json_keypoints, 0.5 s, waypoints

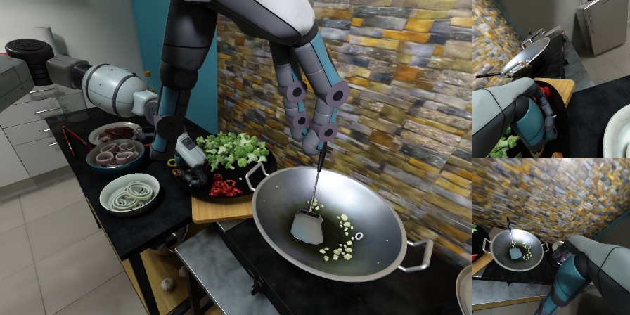R 692 -49 449, 0 0 -100, 100 0 0, 119, tips 21 -14 152, 30 130 154, 6 130 155. L 657 373 37, 1 -2 -100, -73 69 -1, 0, tips 24 -48 133, 28 -66 135, 9 -55 79. Camera 639 -245 563, 21 80 -57, 97 -23 3
{"right": {"points": [691.6, -49.3, 569.1, 622.1, -49.3, 449.1, 761.1, -49.3, 449.2], "thumb": [21.3, -13.5, 151.9], "index": [30.0, 129.5, 153.6], "middle": [5.7, 130.2, 154.5]}, "left": {"points": [656.1, 374.3, 156.5, 649.5, 379.4, 36.4, 664.0, 365.7, 36.7], "thumb": [24.2, -47.7, 133.2], "index": [27.7, -65.9, 134.9], "middle": [8.8, -55.5, 79.1]}}

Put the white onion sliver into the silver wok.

{"right": {"points": [691.6, -49.0, 569.1, 622.1, -49.2, 449.1, 761.1, -49.0, 449.1]}, "left": {"points": [721.5, 289.5, 265.8, 720.8, 286.0, 145.4, 736.5, 273.8, 147.4], "thumb": [25.0, -55.1, 129.7], "index": [28.8, -59.2, 131.5], "middle": [8.8, -54.7, 79.7]}}
